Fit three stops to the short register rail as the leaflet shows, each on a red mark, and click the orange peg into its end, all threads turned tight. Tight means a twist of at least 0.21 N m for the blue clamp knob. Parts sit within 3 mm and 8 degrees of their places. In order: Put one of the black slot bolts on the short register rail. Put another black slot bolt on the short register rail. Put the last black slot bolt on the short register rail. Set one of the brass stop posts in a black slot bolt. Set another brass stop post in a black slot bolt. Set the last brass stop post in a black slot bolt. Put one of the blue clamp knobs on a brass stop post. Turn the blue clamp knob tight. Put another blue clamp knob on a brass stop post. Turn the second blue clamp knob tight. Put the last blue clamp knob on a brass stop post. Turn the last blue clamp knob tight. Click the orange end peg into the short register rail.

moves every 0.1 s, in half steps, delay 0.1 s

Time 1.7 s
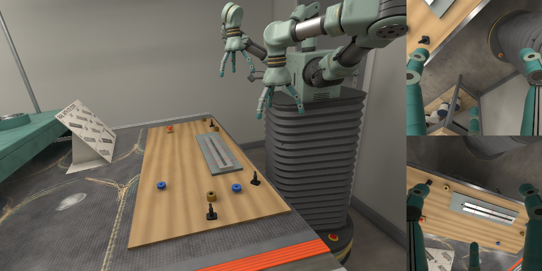C522 R537527511500600500499500400142t500418647i571541647m429541647e545486579 L560557436500600500501500600142t500582647i571459647m429459647e611493388

R502498502 L502498502
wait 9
B501503501
B505509503
R502498500 B509518506
B514528509
B518537512
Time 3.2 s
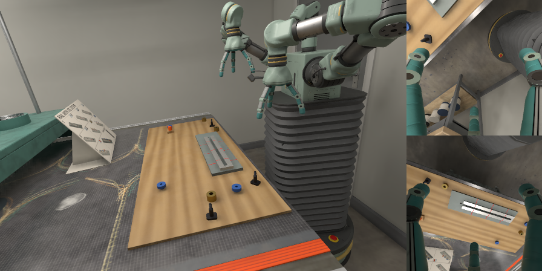C522 R536527508500600500500500400142t500418647i571541647m429541647e543486574 L559557433500600500500500600142t500582647i571459647m429459647e610493384

B522545515
B524551517
B526556518
B528559519
B529561520
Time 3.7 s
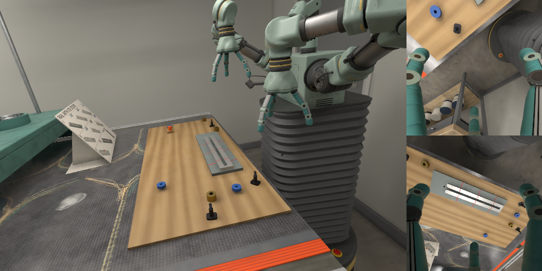C522 R524527477500600500505500400142t500418647i571541647m429541647e529486545 L552557403500600500495500600142t500582647i571459647m429459647e607493359

B529562521
B529561520
B528558519
B526554518
B524549516
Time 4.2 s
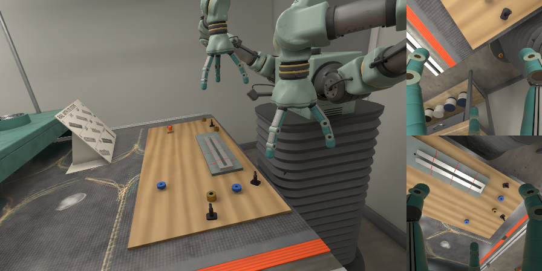C522 R513527437500600500513500401142t500418647i571541647m429541647e512486505 L546557365500600501487499599142t500582647i571459647m429459647e604493326

B520542514
B516534511
B512525508
B508516505
hold
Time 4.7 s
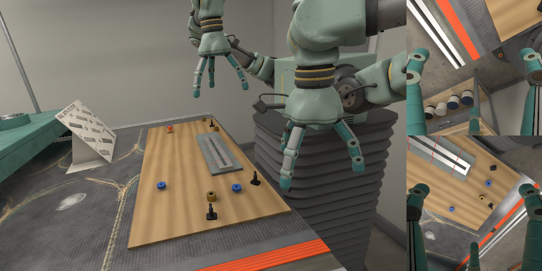C522 R507527409500600500518500402142t500418647i571541647m429541647e503486478 L544557339500600501482499598142t500582647i571459647m429459647e603493303

hold
hold
hold
hold
hold
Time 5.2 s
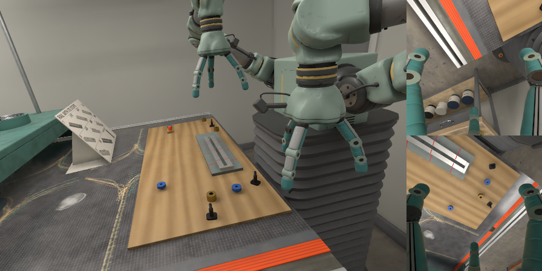C522 R507527410500600500518500402142t500418647i571541647m429541647e503486477 L544557340500600500482500598142t500582647i571459647m429459647e603493302

hold
hold
hold
hold
hold
